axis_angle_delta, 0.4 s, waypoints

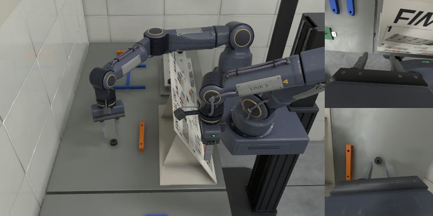R 566 138 921, -5 17 -99, 97 25 0, 37. L 252 328 1043, 0 0 -100, 0 -100 0, 65. Base. Camera 405 976 1759, -2 -76 -65, -100 3 0

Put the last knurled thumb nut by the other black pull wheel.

right position: -0.1 -0.1 -0.4
left position: 0.0 0.0 0.0
base: 0.0 0.0 0.0
